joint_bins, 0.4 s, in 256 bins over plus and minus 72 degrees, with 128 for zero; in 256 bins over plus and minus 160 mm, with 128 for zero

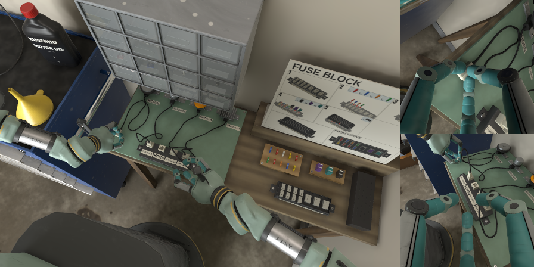R joints 60 57 -96 125 -148 18 -42, 409 -70 953, 33 80 -50, 71 -56 -44, 29, tips 0 -23 146, 19 12 146, -19 11 146. L joints 69 45 -121 111 26 -70 -53, 493 242 803, 62 0 -78, 78 -1 62, 7, tips 0 8 143, 13 -4 145, -13 -4 144. Torso joints 452. Base. Camera 232 -192 1721, 37 14 -92, 34 -94 -1

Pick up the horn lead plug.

151 116 100 111 146 95 121 52 128 128 128 128 128 128 128 128 128 136 132 127 141 134 121 127 1 128 128 128 128 128 128 129 128 128 128 128 128 128
